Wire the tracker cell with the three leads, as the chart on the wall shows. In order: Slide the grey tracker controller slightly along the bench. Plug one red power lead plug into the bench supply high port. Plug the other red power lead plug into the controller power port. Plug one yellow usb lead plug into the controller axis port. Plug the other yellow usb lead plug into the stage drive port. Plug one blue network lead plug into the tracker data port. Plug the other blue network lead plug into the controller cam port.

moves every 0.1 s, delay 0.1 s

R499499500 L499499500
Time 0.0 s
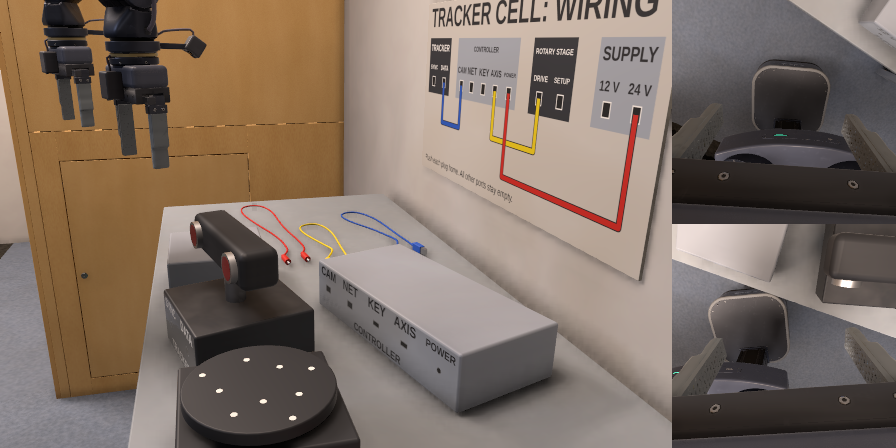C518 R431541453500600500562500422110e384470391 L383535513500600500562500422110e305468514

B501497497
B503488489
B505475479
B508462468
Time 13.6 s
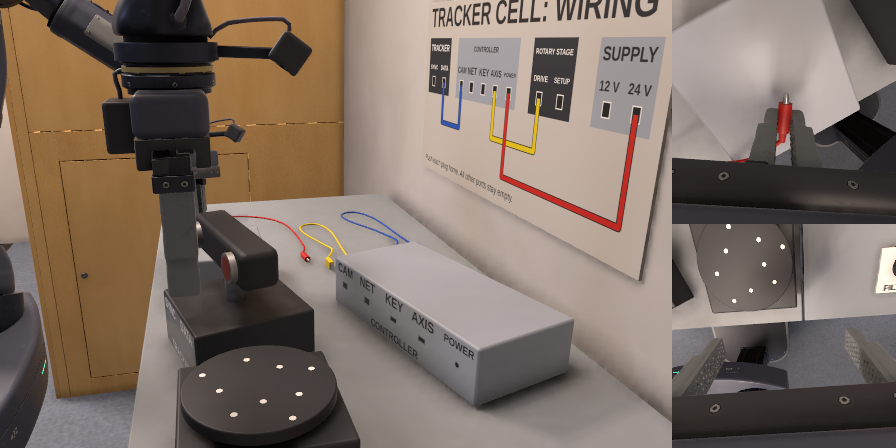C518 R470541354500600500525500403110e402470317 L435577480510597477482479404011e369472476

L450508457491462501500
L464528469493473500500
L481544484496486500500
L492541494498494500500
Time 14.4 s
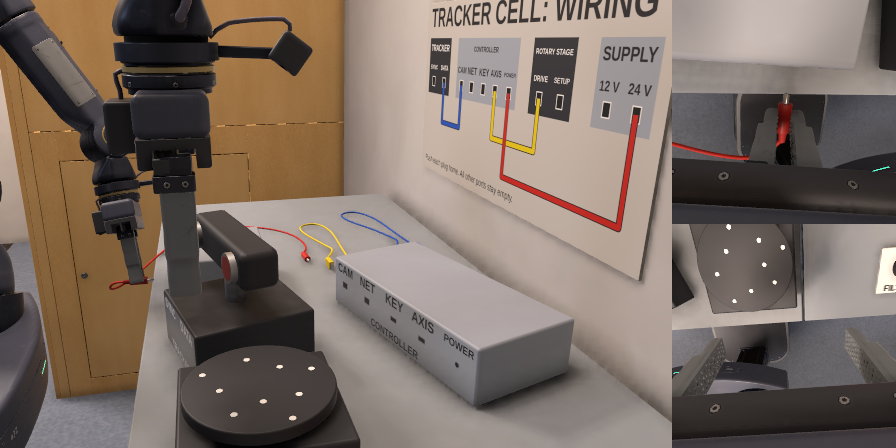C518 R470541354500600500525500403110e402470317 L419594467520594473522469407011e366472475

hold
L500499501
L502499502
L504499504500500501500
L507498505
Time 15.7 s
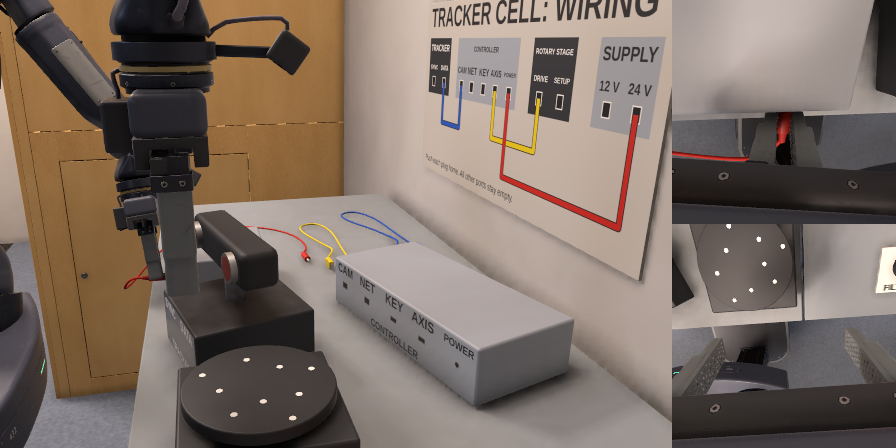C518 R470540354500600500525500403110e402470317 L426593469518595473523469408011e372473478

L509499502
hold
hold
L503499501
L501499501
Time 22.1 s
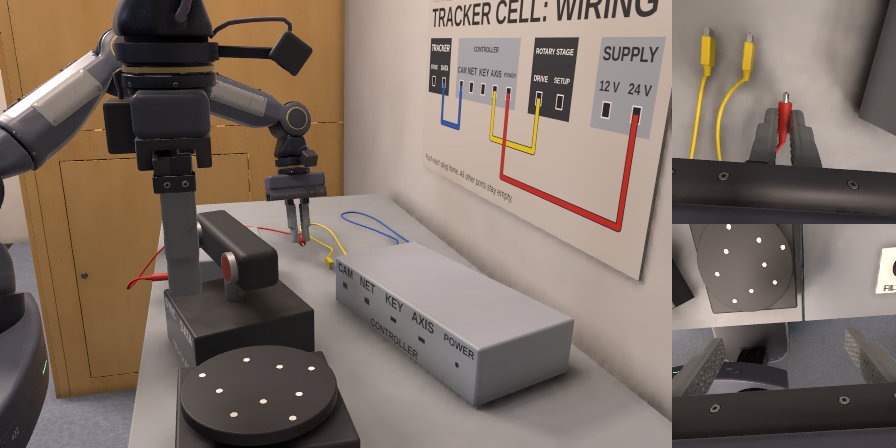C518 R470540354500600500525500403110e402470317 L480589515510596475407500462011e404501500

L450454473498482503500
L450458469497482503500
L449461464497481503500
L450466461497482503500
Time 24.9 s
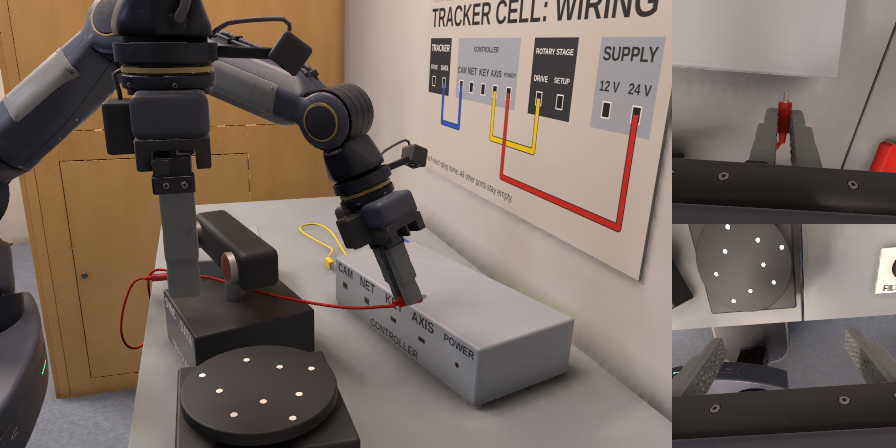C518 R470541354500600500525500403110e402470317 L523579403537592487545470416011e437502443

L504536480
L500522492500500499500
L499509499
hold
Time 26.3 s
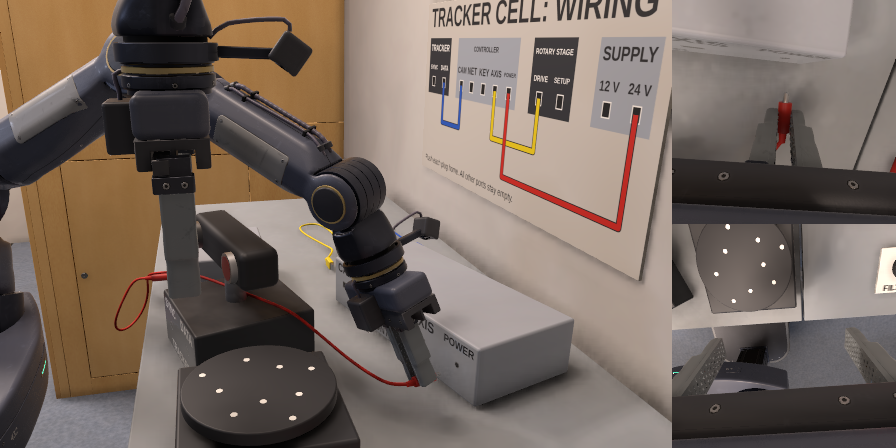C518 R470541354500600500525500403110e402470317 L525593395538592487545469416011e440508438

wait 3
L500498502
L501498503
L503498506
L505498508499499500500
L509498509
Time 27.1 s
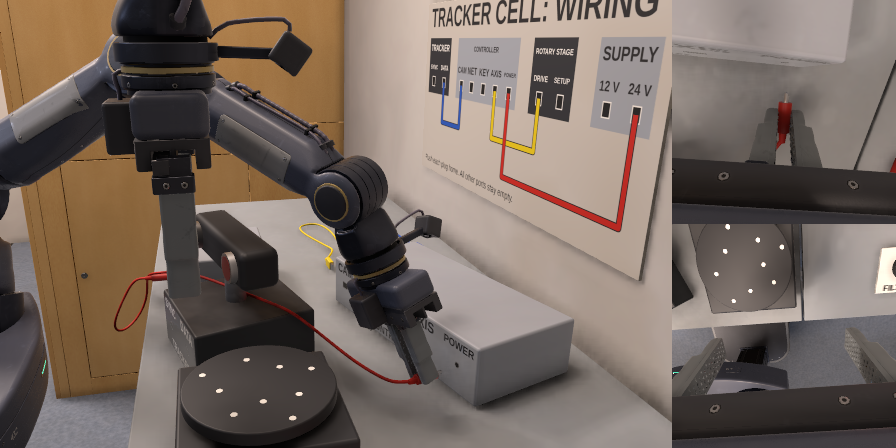C518 R470541353500600500525500403110e402470317 L526593397538592487545469416011e441508440

L511498509
L511498507
L509499506
L507499505
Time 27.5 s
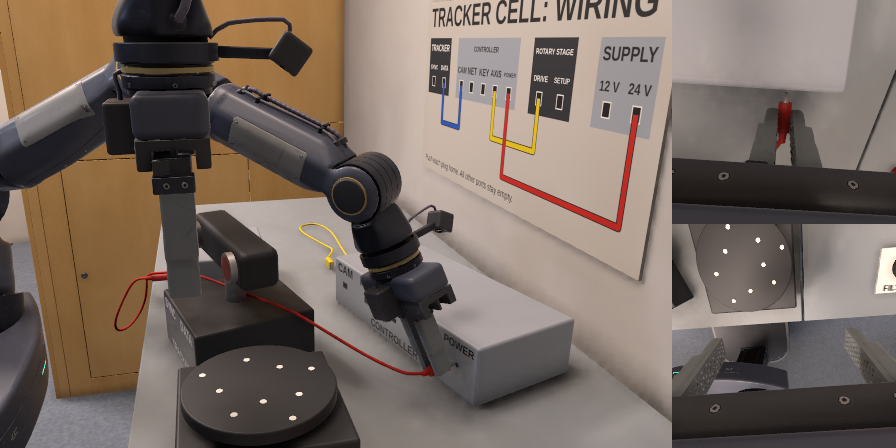C518 R470541354500600500525500403110e402470317 L531593399538592486546469417011e443512440

L508498506
L508499506
L508499506
hold
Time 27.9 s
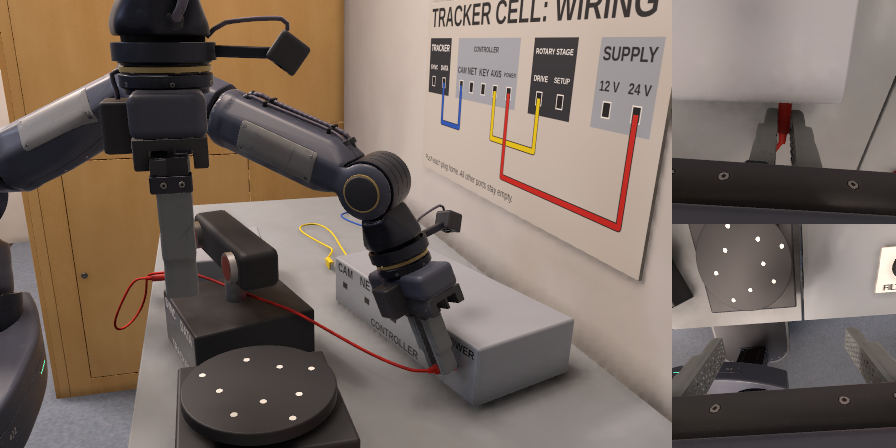C518 R470540353500600500525500403110e402470317 L532593400536592486546469417011e443514440

hold
hold
hold
hold
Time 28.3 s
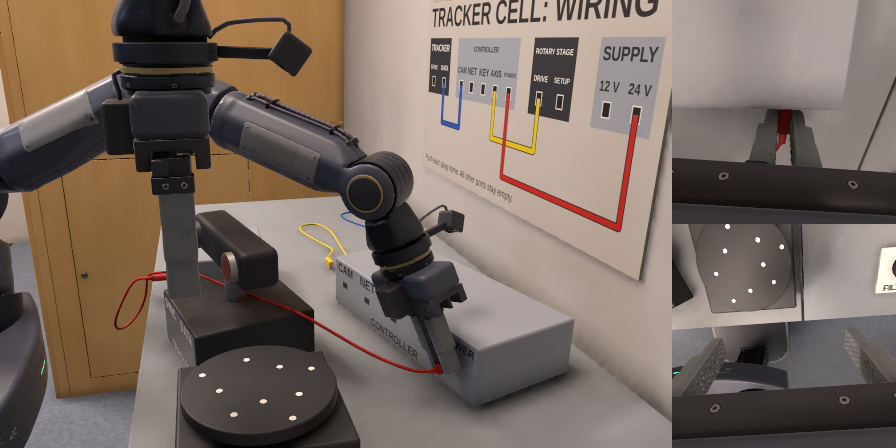C518 R470541353500600500525500403110e402470317 L533593401537592486546469417011e444514440

L502498503502499497500
L500498502502499496500
L499498501502499496500
L497498500501499496500
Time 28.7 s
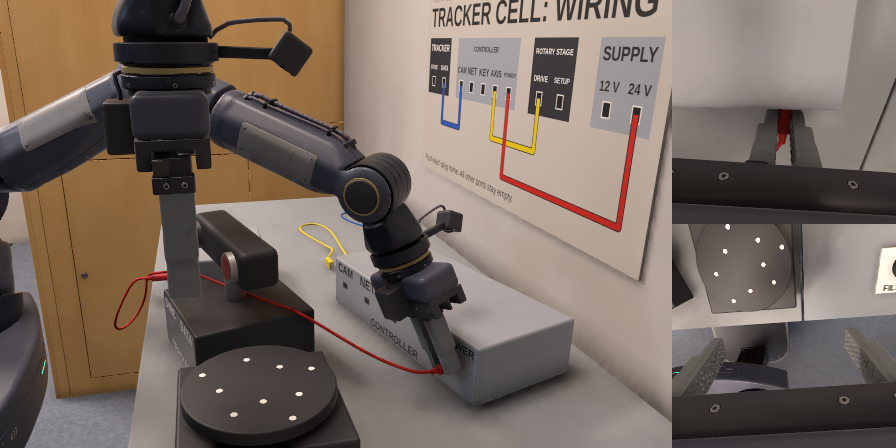C518 R470541353500600500525500403110e402470317 L533593401539591488546469417011e443513440

L497498500501499497500
hold
hold
L497497500500500501516
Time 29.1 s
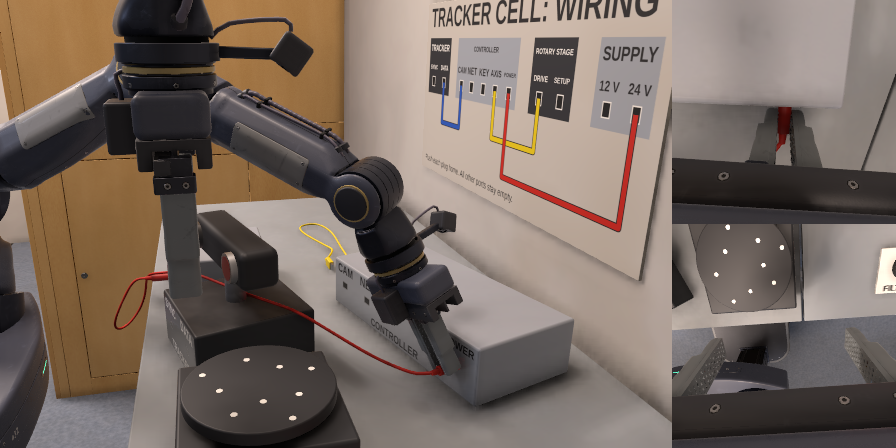C518 R470541354500600500525500403110e402470317 L533593401542590489545468417011e442511439

hold
hold
L497498500
hold
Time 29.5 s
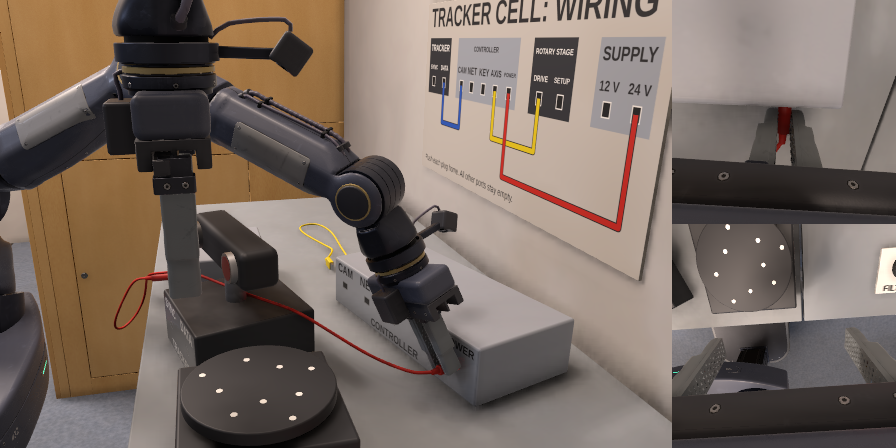C518 R470541354500600500525500403110e402470317 L533593400541590489546469417022e442511439

hold
L499498500
L497493501
L495486501
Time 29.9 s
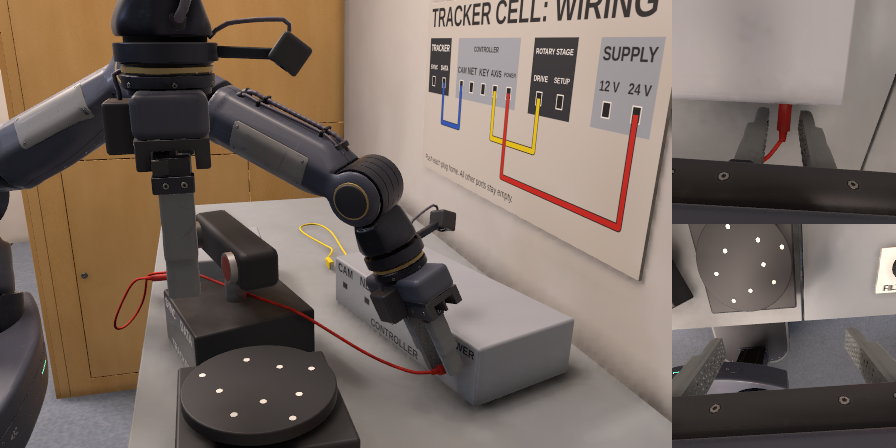C518 R470541354500600500525500403110e402470317 L532593400541590489546469417027e442511439

L493475502
L490466504
L486462512501505501500
L483464522501511502500
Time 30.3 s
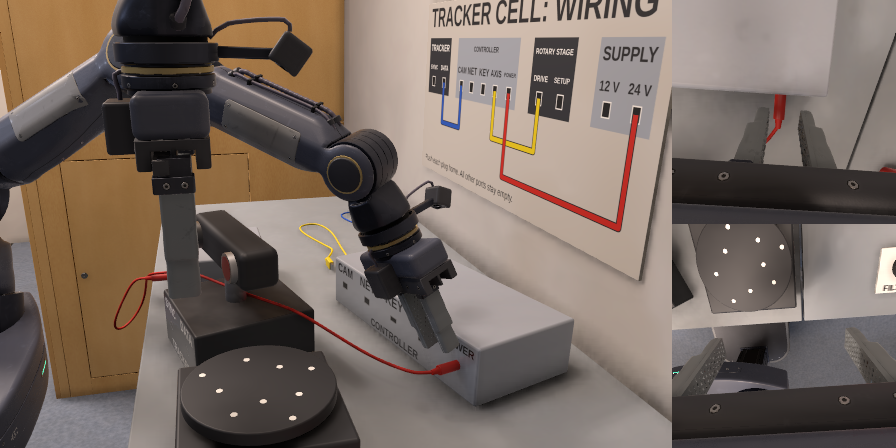C518 R470541353500600500525500403110e402470317 L529582401541590489545469416027e437503442

L481478541502521505500
L478493556504530507500e493504556
L477502566505535507500
L477503567505536507500
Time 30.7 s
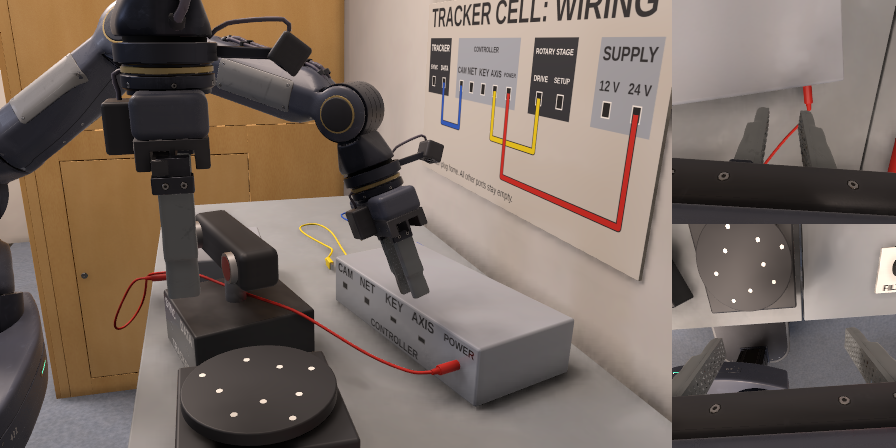C518 R470541354500600500525500403110e402470317 L522574419530593481517475405027e433501462

L477502568506536506500
L477502566507536506500
L477501567508535505500
L478502568508535504500
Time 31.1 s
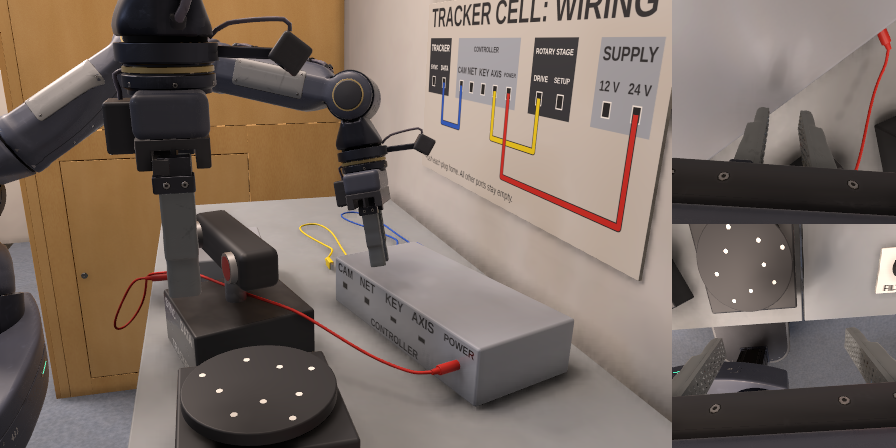C518 R470541354500600500525500403110e402470317 L513575447512597479469483406027e430506477

L478502570509535502500
L478504569509535502500
L479511566509534501500
L481520564508533500500e490513524
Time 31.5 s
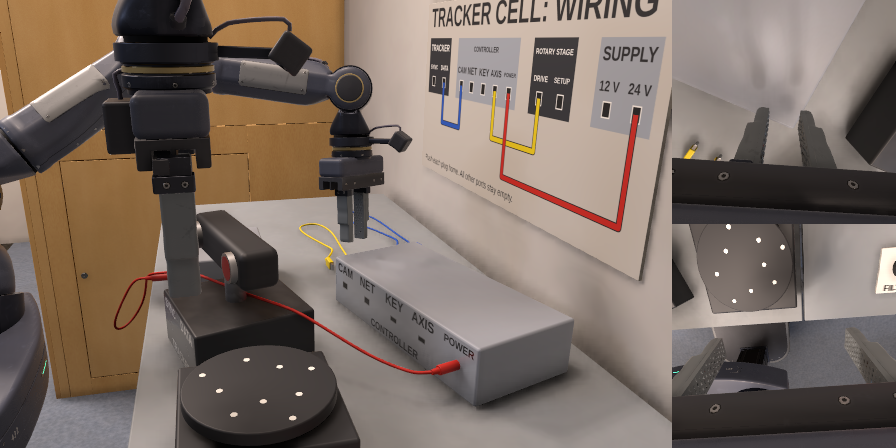C518 R470541354500600500525500403110e402470317 L505577475500599488428492431027e426508486

L483526559508530499500
L485528553507527498500
L489522540505520498500
L492514525503513498500
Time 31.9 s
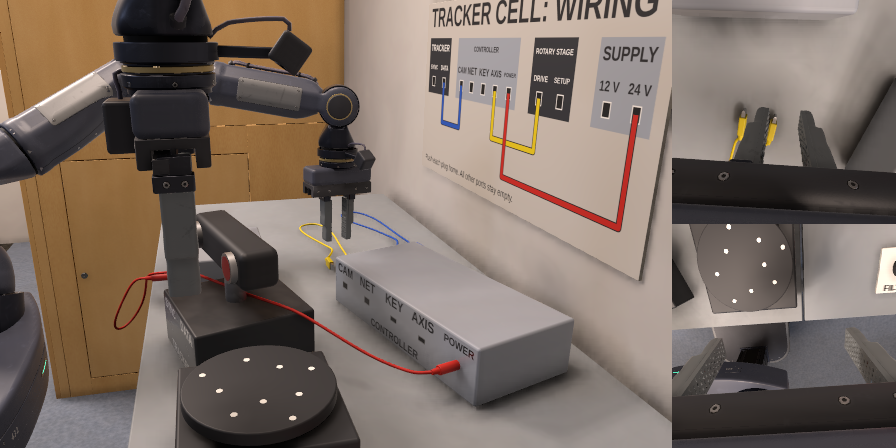C518 R470541354500600500525500403110e402470317 L499587499499600498406499465027e422513495

L496505512502506499500
L498501504
hold
hold
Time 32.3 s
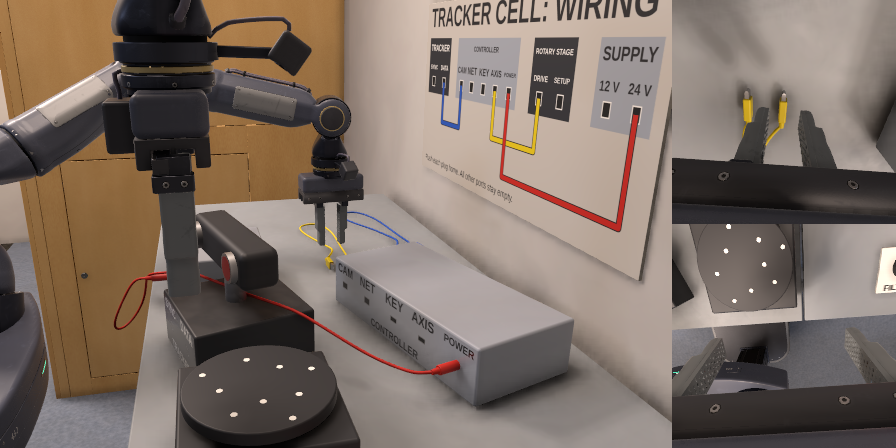C518 R470541354500600500525500403110e402470317 L497590504500600500404500473027e421514496

hold
hold
L499499499
L499499498
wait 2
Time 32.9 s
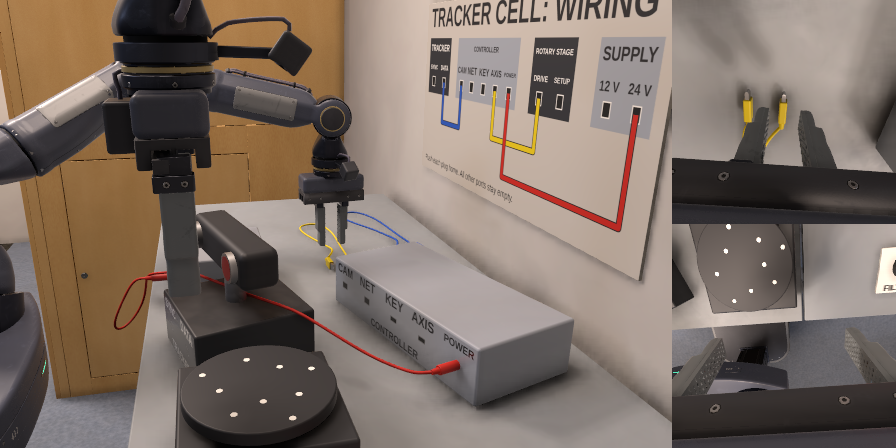C518 R470541354500600500525500403110e402470317 L497590503500600500404500472027e421513496

hold
L500504500500500500505
L500509499
L500516499
L500521499
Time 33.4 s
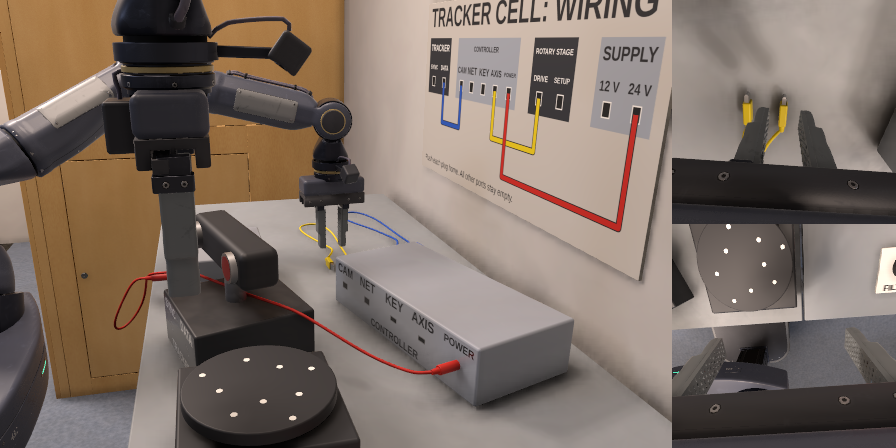C518 R470541354500600500525500403110e402470317 L498592503500600500404500472027e422515496

L499522499
L499518499
L499513500
L499508500
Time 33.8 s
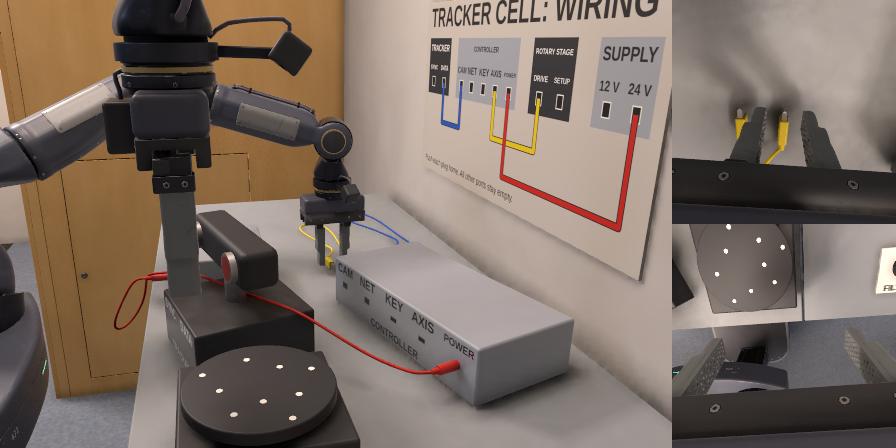C518 R470541354500600500525500403110e402470317 L498601503500600500404500472032e423519497

L499503500
hold
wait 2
R499500499500500500460 L499499500500500500468
R499500499500500500460
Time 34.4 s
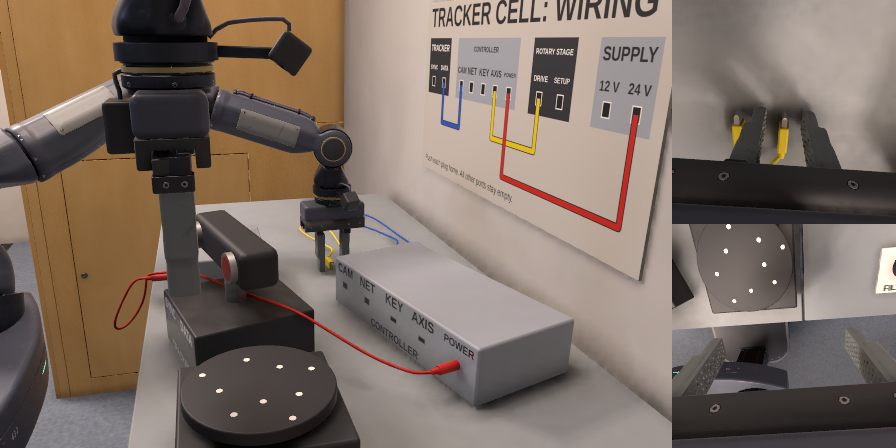C518 R470541354500600500525500403110e402470317 L498603503500600500404500472032e423519497

R499499500500500500460
R499499500
R499499500500500500460
R499500499500500500460
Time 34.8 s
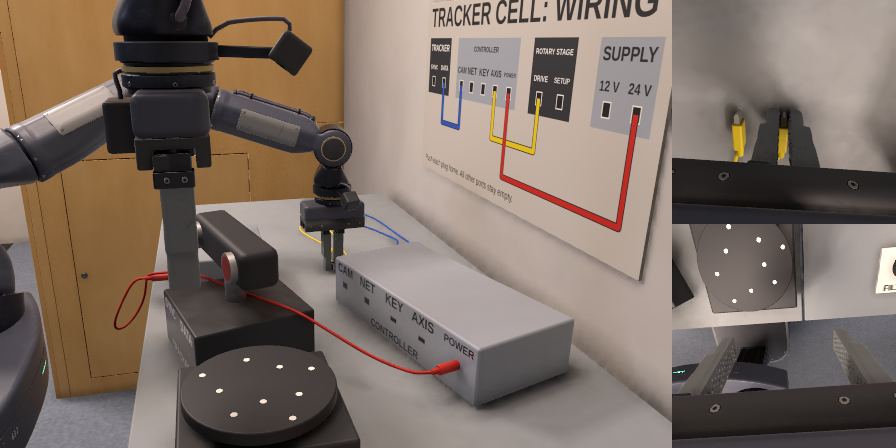C518 R470540354500600500525500403074e402470317 L498603503500600500404500472008e423519497

R499500499500500500460
hold
hold
R499499500
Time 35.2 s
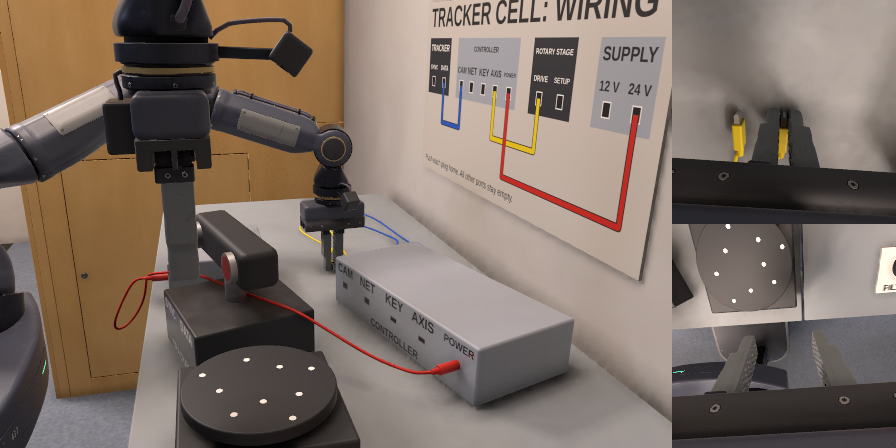C518 R470541354500600500525500403036e402470317 L498603503500600500404500472008e423519497

hold
hold
R502501504503500499500 L499496499
R507505513507500499500 L499491499
R516510528514501498500 L500481495500498501500
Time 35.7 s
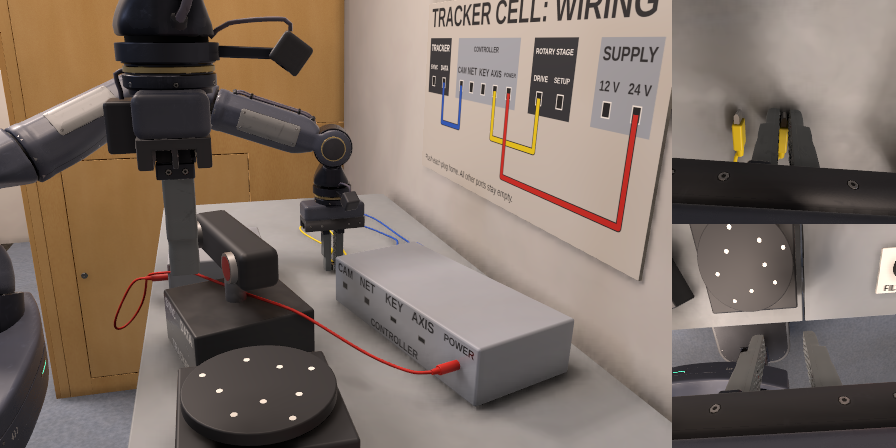C518 R471541355501600503525502403034e403470317 L498602503500600500404500472008e423518497

R526516544522501496500 L501469488499494503500
R534520557528502495500 L502461474497487506500
R538521563531504495500 L502460458495479509500
R540520564532506495500 L504463446493473512500e518499475
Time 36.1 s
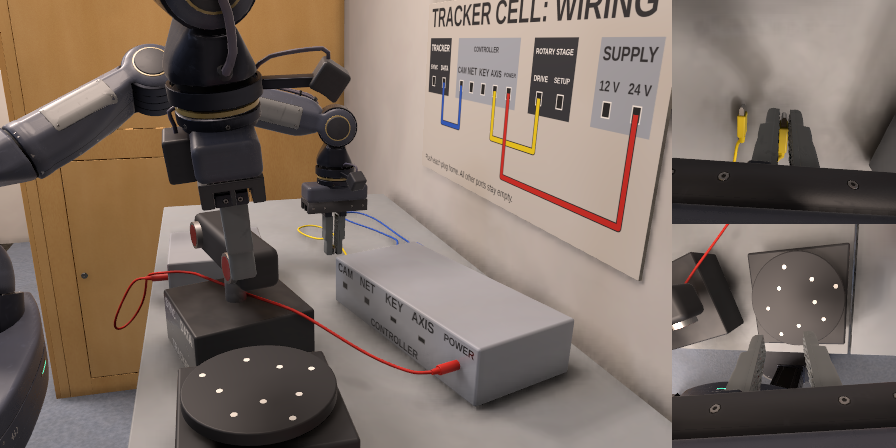C518 R483548374506594533524531408034e415472319 L498589496495600497409494460008e426513491

R540519564532507496500 L505465440491470512500e521503475
R536520560529507496500 L505471435488468512500e520506477
R528521550522506497500 L506480433486468511500e515507482
R518518537514504498500 L508486431485467510500e510507488
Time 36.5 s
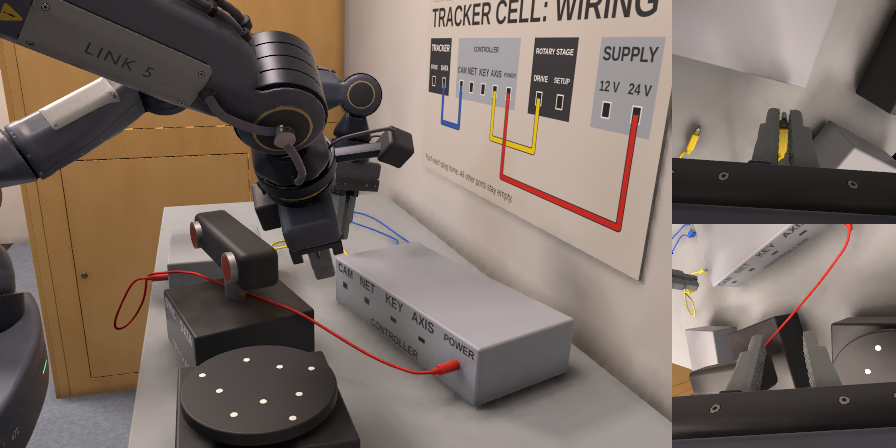C518 R499557399514573567518565426034e434481320 L501576471483596478436473428008e433514481

R509514525 L509490429484465508500
R502507512 L510492430483465505500
L512492429481464503500
R499500501 L513491432481465501500
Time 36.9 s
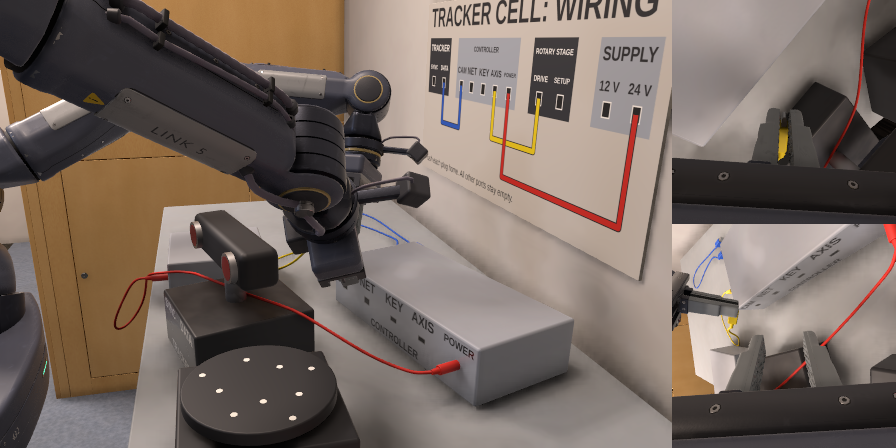C518 R503562408517567573518571431034e440484321 L505573441491586450480450416008e432512481

L513492438483468499500
L511493449486473498500
L508495464489480498500
L504496480494488498500
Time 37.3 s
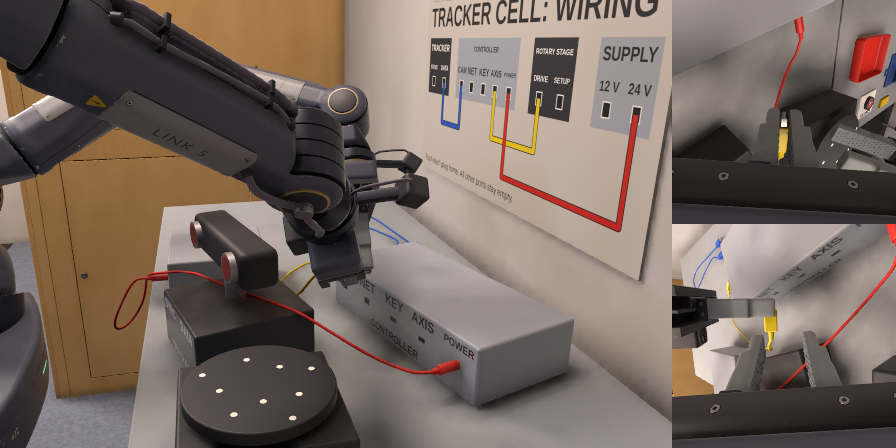C518 R503562408517566573518571431034e440485321 L510570417515574434513432428008e428508482

L502498492
hold
hold
hold
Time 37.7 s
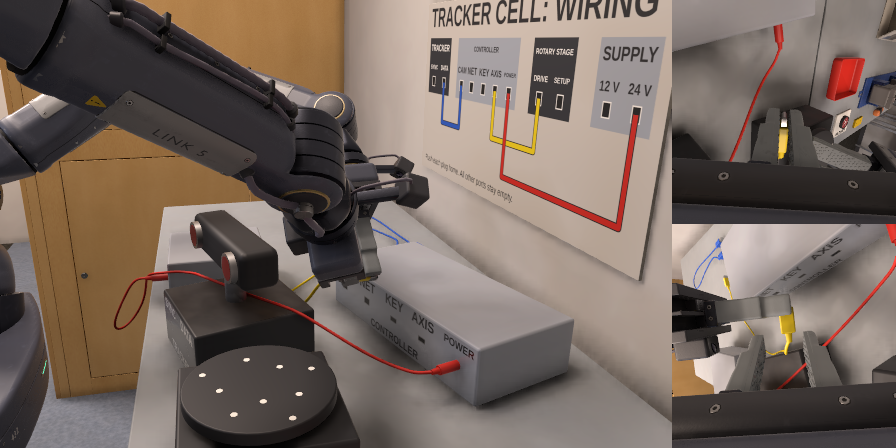C518 R503562408517566573518571431034e440485321 L511569414521571433518430431008e428507482

hold
hold
R498498499 L498500501
hold
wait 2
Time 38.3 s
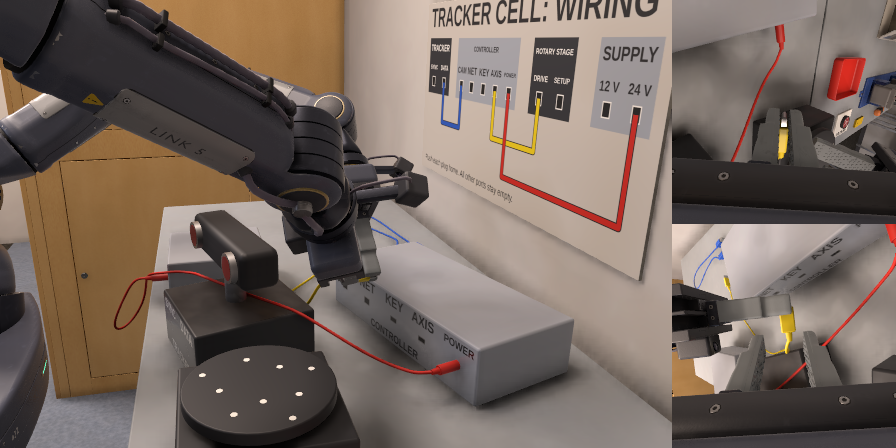C518 R503562408517566573518571431034e440484321 L510569414521571433517430431008e428507482

R499502502500499500500
R500505503501499499500
R501509506501498498500
R503511508501498498500
R502512512500498499500
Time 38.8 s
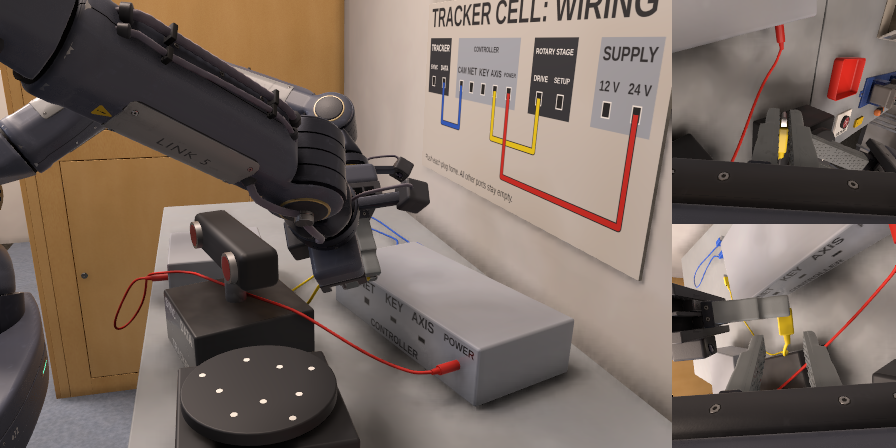C518 R503565410517566574520571432034e444487321 L510569414521571433517430431008e428507482

R502511513
R501508510
R500505506
hold
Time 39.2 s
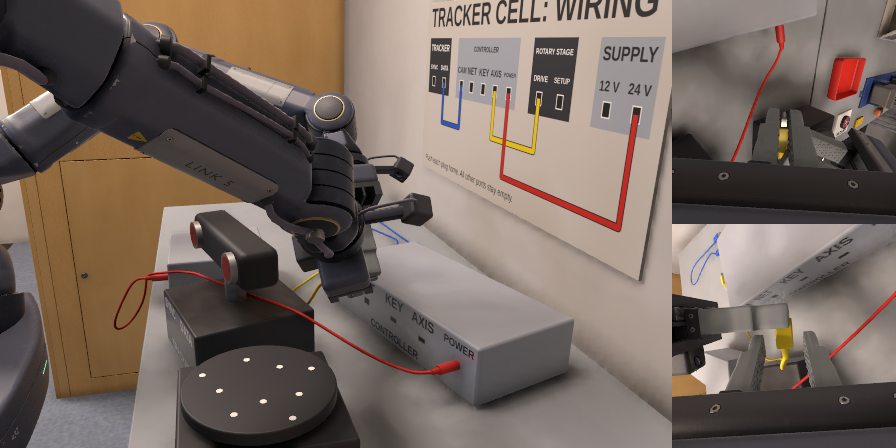C518 R504569414516566574521571433034e448490324 L510569414521571433517430431008e428507482

R499500501
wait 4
R499499500500500500466
hold
hold
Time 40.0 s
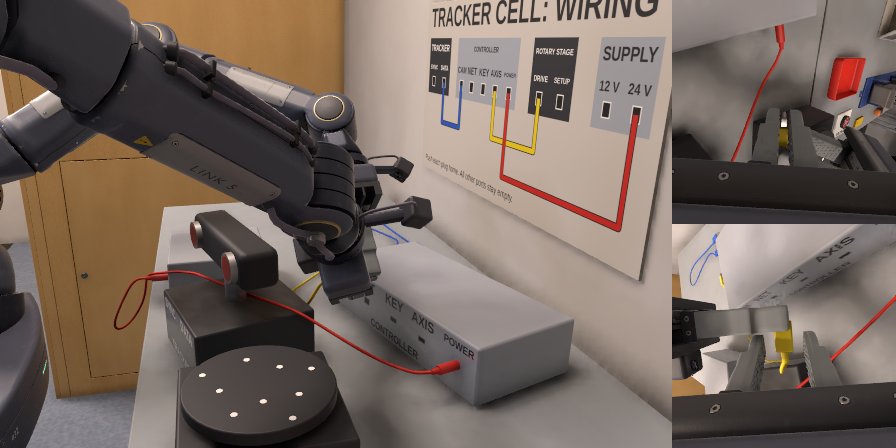C518 R504569415516566574521571433034e448490324 L510569414521571433517430431008e428507482

hold
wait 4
L499499499500500500522
hold
hold
